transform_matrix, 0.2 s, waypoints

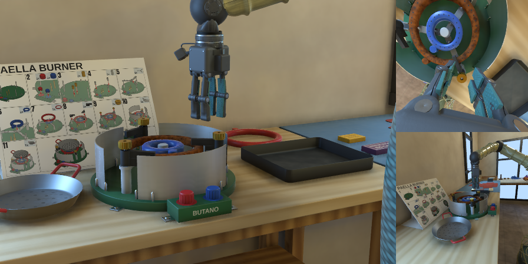R 704 27 160, 1 0 -100, 23 -97 0, 42. Base. Camera -290 748 406, 80 -55 -24, -57 -82 0
matrix: 0.974 0.228 0.008 0.704 0.228 -0.974 0.001 0.027 0.008 0.001 -1.000 0.160; gripper: 0.042
base: 0.000 0.000 0.000

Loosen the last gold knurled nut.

matrix: 0.999 0.054 -0.003 0.686 0.054 -0.999 -0.003 0.015 -0.003 0.003 -1.000 0.140
base: 0.000 0.000 0.001
